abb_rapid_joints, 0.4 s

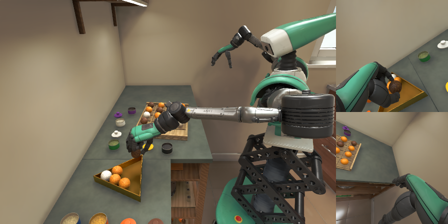R joints 122 70 -73 129 -93 95 -122, 420 -209 251, 0 0 -100, 100 0 0, 96, tips 15 -12 123, 21 106 124, 4 106 125, -13 107 122, -28 104 102. L joints 50 116 -52 115 51 -42 73, 455 587 102, 22 18 -96, -75 -59 -29, 19, tips 15 -22 124, 15 -69 125, 7 -43 69, -10 -41 61, -22 -40 56. Torso joints 205. Camera 70 963 544, 48 -74 -47, -84 -54 -1
T_ROB_R: MoveAbsJ [121.5,69.9,-73.1,128.7,-92.6,95.1,-122.1], vmax, fine, tool0;
T_ROB_R: g_MoveTo 96.0;
T_ROB_R: Set_thumb [14.9,-12.0,123.1];
T_ROB_R: Set_index [21.1,105.6,124.2];
T_ROB_R: Set_middle [3.9,106.3,125.3];
T_ROB_R: Set_ring [-12.5,106.7,121.6];
T_ROB_R: Set_little [-28.1,104.3,102.2];
T_ROB_L: MoveAbsJ [50.0,115.8,-52.2,114.6,51.3,-42.5,72.7], vmax, fine, tool0;
T_ROB_L: g_MoveTo 18.9;
T_ROB_L: Set_thumb [15.2,-22.3,124.3];
T_ROB_L: Set_index [15.4,-69.2,125.1];
T_ROB_L: Set_middle [6.7,-43.1,68.7];
T_ROB_L: Set_ring [-10.4,-41.1,61.2];
T_ROB_L: Set_little [-21.8,-40.4,55.7];
Set_torso [204.6];

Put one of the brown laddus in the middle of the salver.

T_ROB_R: MoveAbsJ [121.5,70.0,-73.1,128.7,-92.5,95.1,-122.1], vmax, fine, tool0;
T_ROB_L: MoveAbsJ [49.1,113.6,-57.1,105.9,48.1,-33.4,71.3], vmax, fine, tool0;
T_ROB_L: g_MoveTo 4.0;
T_ROB_L: Set_thumb [15.4,-26.1,123.8];
T_ROB_L: Set_index [15.8,-65.7,124.5];
T_ROB_L: Set_middle [6.7,-43.2,69.2];
T_ROB_L: Set_ring [-10.5,-41.3,60.9];
T_ROB_L: Set_little [-21.4,-39.9,56.1];
